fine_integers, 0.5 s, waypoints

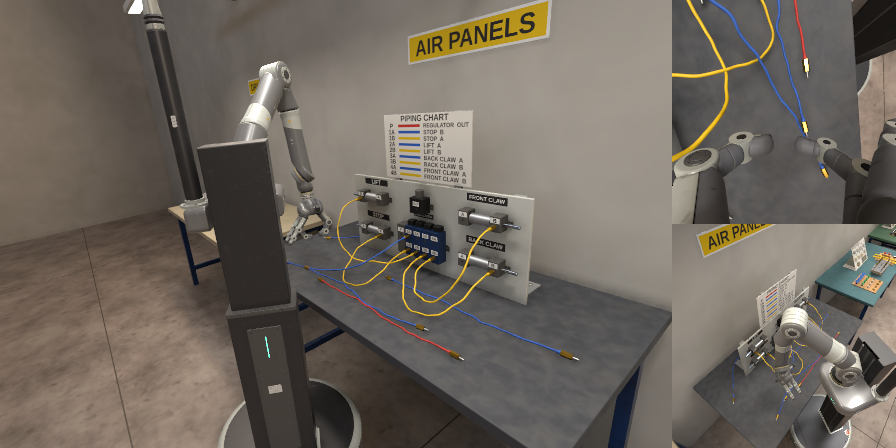R 308 -208 156, -11 -8 -99, -30 95 -4, 24, tips 0 -25 158, 30 125 157, 0 23 160, -30 124 157. Base. Camera -1201 -196 701, 95 -7 -31, -10 -99 -10
30843,-20790,15562,4520,-29820,925,2409,0,-2451,15773,3034,12470,15704,0,2288,16015,-3034,12439,15716,0,0,0

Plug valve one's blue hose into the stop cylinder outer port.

41082,-5529,7988,13119,-28549,81,2421,0,-2501,15850,3034,12468,15720,0,2360,16031,-3034,12503,15728,12,0,-1
